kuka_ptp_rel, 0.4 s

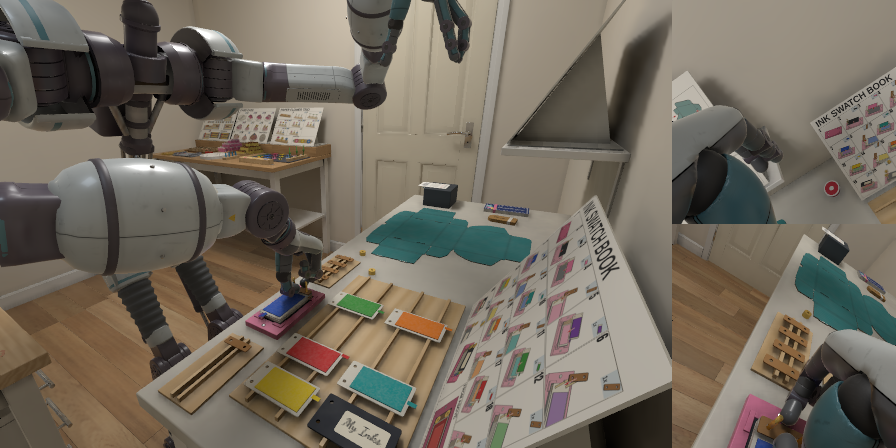R joints 91 44 -97 119 71 -43 -9, 509 12 27, 0 -1 -100, 9 100 -1, 3, tips 24 39 134, 27 69 136, 9 56 78. L joints 103 53 -46 118 68 -105 51, 660 240 496, 0 0 -100, -100 0 0, 119, tips 22 14 152, 30 -130 154, 6 -130 154. Torso joints 482. Base. Camera 906 -455 412, -51 78 -36, 84 54 -2

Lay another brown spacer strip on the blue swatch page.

R: PTP_REL {A1 0.02, A2 -0.03, A3 0.04, A4 -0.02, A5 0.06, A6 -0.04, A7 -0.01}
R: GRIP(2.9)
R: SET_thumb({thumb_x -1.0, thumb_y -7.8, thumb_z 2.7})
R: SET_index({index_x -0.8, index_y 6.1, index_z 3.7})
